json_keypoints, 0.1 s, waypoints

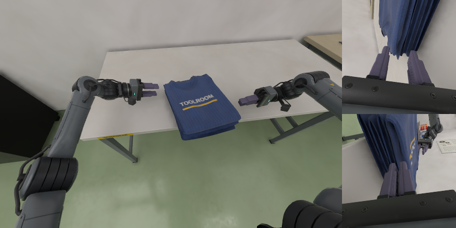R 412 -484 881, 26 93 -24, 7 23 97, 7. L 641 -114 895, -1 -94 -34, 1 34 -94, 36. Base. Head -23 57. Camera 224 -27 1317, 50 -21 -84, -39 -92 0
{"right": {"points": [380.6, -596.1, 909.5, 410.9, -487.0, 867.4, 412.8, -480.8, 893.7]}, "left": {"points": [643.0, -1.4, 935.3, 641.5, -104.8, 868.3, 640.9, -123.8, 921.0]}, "base": [0.0, 0.0, 0.000], "head": [-0.399, 0.999]}

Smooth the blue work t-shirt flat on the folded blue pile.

{"right": {"points": [342.7, -583.8, 900.1, 369.3, -472.9, 859.9, 370.7, -466.8, 887.8]}, "left": {"points": [642.7, -1.5, 935.4, 641.2, -104.7, 868.1, 640.9, -123.9, 920.9]}, "base": [0.0, -0.4, 0.000], "head": [-0.405, 0.997]}
